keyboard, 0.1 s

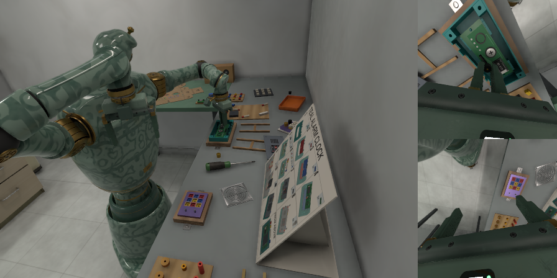R -254 323 592, -1 100 1, 98 1 19, 110. L 7 531 1028, 1 100 1, -46 0 89, 15. Base. Camera 1404, -6 51 86, 99 12 0

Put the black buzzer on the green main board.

L> a6 f6 s10 x5
